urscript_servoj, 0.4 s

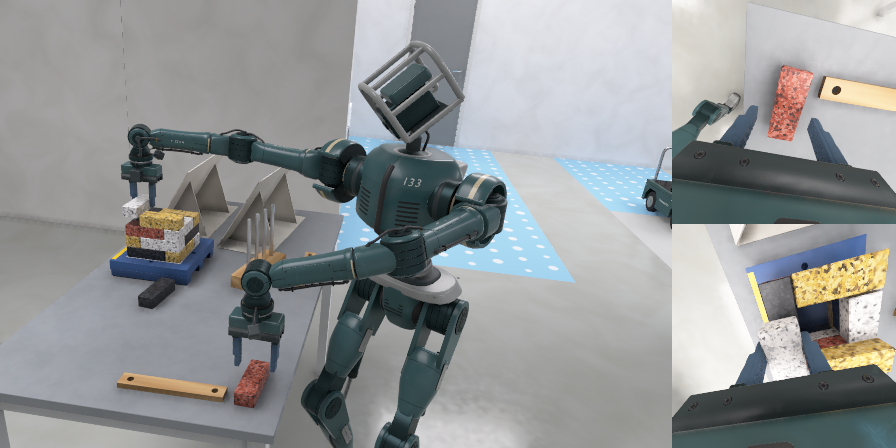R joints 97 78 -92 38 -94 95 109, 350 -737 205, 0 0 -100, -51 86 0, 45. L joints 87 -4 -107 52 -82 75 84, 541 -35 72, 1 1 -100, 48 -88 0, 70. Torso joints 405. Base. Camera 1228 656 794, -75 -55 -37, -62 78 8
servoj([1.6997, 1.3587, -1.5990, 0.6598, -1.6322, 1.6530, 1.9002]) # right
rq_move(151) # right
servoj([1.5141, -0.0633, -1.8719, 0.9092, -1.4397, 1.3048, 1.4639]) # left
rq_move(93) # left
set_torso([0.405])
set_base([0.000, 0.000, 0.0000])

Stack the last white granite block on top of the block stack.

servoj([1.6318, 1.3942, -1.6062, 0.7253, -1.5817, 1.5956, 1.9321]) # right
rq_move(109) # right
set_base([0.000, 0.000, -0.0001])
